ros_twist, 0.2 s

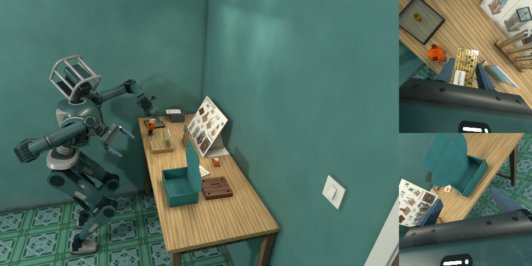R 323 -435 270, 79 -21 -58, -51 -76 -41, 110. L 502 76 166, 40 31 -86, 61 -79 0, 47. Base. Camera 412 -1708 1029, 19 86 -48, 98 -19 5

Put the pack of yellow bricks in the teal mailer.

right_twist: {linear: {x: 0.000, y: 0.000, z: 0.000}, angular: {x: 0.00, y: 0.00, z: 0.00}}
right_gripper: {position: 0.110}
left_twist: {linear: {x: -0.226, y: -0.088, z: 0.062}, angular: {x: -0.02, y: 0.04, z: 0.23}}
left_gripper: {position: 0.037}
cmd_vel: {linear: {x: 0.000, y: 0.000}, angular: {z: 0.00}}
